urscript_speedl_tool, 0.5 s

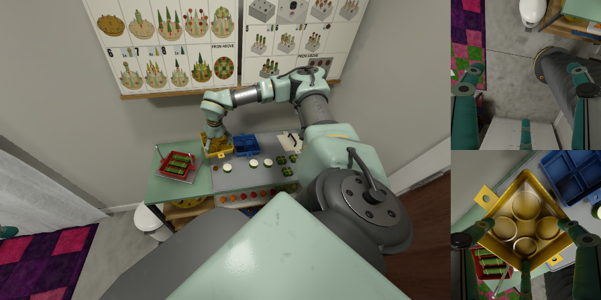R -48 500 496, -4 97 22, 54 21 -81, 114, tips 0 -66 147, 56 35 148, -55 31 150. L -440 296 6, 0 100 0, 64 0 77, 142, tips 0 82 147, 71 -41 147, -71 -41 147. Base. Head -39 48. Camera 633, 0 74 67, 100 0 0

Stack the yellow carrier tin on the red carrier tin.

speedl(in_tool([-0.133, -0.020, -0.114, -0.11, -0.10, -0.67]), a=5) # right
rq_move(0) # right
set_thumb([0.000, -0.002, -0.001]) # right
set_index([0.014, 0.003, -0.011]) # right
set_middle([-0.011, 0.006, -0.010]) # right
speedl(in_tool([0.001, -0.001, 0.001, 0.00, 0.00, 0.00]), a=5) # left
rq_move(0) # left
set_thumb([0.000, 0.000, 0.000]) # left
set_index([0.000, 0.000, 0.000]) # left
set_middle([0.000, 0.000, 0.000]) # left
set_base([0.000, 0.000, 0.000])
set_head([0.00, 0.00])
